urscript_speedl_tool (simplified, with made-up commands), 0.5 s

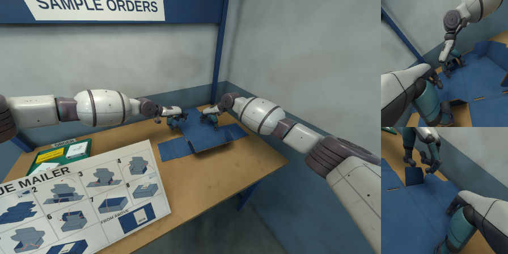R 121 546 680, 0 100 1, -72 0 69, 63, tips 17 0 153, 19 112 154, 8 54 87. L -69 501 630, 23 96 17, -76 29 -59, 23, tips 27 -29 131, 25 -91 135, 9 -54 93. Base. Head 3 40. Camera 567, 0 64 77, 100 0 0

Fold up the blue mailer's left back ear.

right: speedl(in_tool([0.000, 0.000, 0.000, 0.00, 0.00, 0.00]), a=5)
right: rq_move(151)
right: set_thumb([-0.001, -0.010, 0.000])
right: set_index([0.000, 0.008, -0.001])
right: set_middle([0.000, 0.001, 0.002])
left: speedl(in_tool([0.026, -0.075, 0.044, -0.51, 0.03, 0.14]), a=5)
left: rq_move(196)
left: set_thumb([-0.006, 0.010, 0.005])
left: set_index([0.000, 0.000, 0.000])
left: set_middle([0.000, 0.000, 0.000])
set_base([0.000, 0.000, 0.000])
set_head([0.00, 0.00])
